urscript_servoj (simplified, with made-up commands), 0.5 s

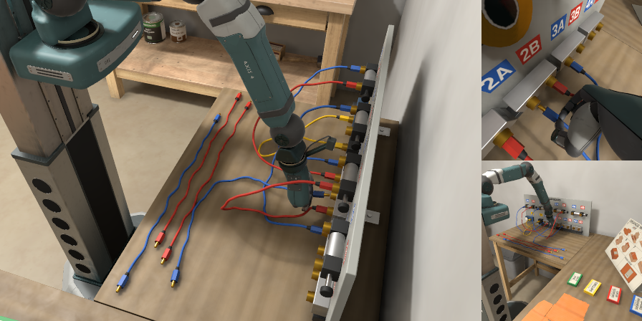R joints 6 70 82 14 88, 654 -26 51, 22 58 -78, 8 -81 -58, 0, tips 18 35 107, 19 50 108, 6 45 62. Torso joints 862. Base. Camera 694 -741 874, -21 67 -71, 95 30 0
servoj([0.1010, 1.2280, 1.4362, 0.2501, 1.5364])
rq_move(255)
set_thumb([0.018, 0.035, 0.107])
set_index([0.019, 0.050, 0.108])
set_middle([0.006, 0.045, 0.062])
set_torso([0.862])
set_base([0.000, 0.000, 0.0000])

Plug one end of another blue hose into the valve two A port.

servoj([0.0967, 1.2398, 1.4074, 0.2671, 1.5284])
set_thumb([0.022, 0.060, 0.089])
set_index([0.025, 0.027, 0.087])
set_base([0.000, 0.000, -0.0002])
